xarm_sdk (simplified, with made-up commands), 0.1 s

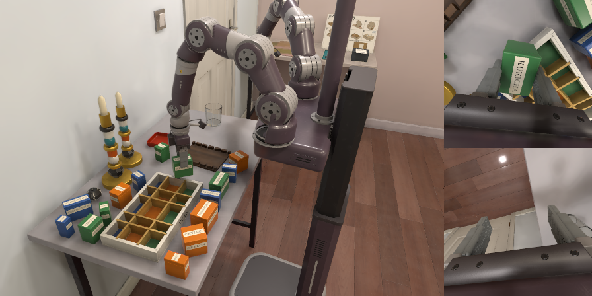R 353 -546 239, 0 0 -100, 0 100 0, 94. L 406 182 127, 0 0 -100, -68 73 0, 51. Base. Camera -157 1041 813, 36 -77 -53, -91 -42 1
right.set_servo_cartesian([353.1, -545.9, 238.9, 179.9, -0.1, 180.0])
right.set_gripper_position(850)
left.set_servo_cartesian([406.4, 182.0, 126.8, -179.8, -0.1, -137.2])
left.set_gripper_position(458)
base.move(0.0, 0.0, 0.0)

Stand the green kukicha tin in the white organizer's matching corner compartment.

right.set_servo_cartesian([353.2, -546.0, 238.8, 179.9, -0.1, 180.0])
left.set_servo_cartesian([382.4, 205.4, 126.7, -179.7, -0.1, -112.9])
left.set_gripper_position(367)
base.move(0.1, -0.1, 0.0)
